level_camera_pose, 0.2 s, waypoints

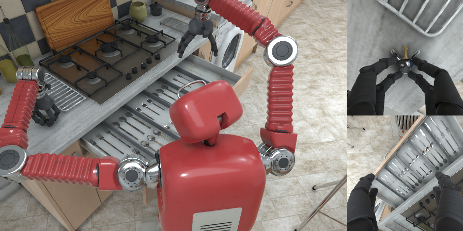R 128 567 901, 0 100 0, -99 0 -15, 126, tips 18 -74 147, 18 74 147, -18 74 147, -18 -74 147. L -501 823 718, -6 100 -3, 99 6 -9, 31, tips 18 22 147, 18 -25 146, -18 -13 147, -18 14 147. Camera 1021, 4 73 68, 100 -5 0
R532642475500600500401500485126t500500500i500500500m500500500r500500500 L375706429494600497599506491031t500500500i500500500m500500500r500500500

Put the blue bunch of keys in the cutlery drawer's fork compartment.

L375706429494600497599506491033i500499500m500506500r500500499
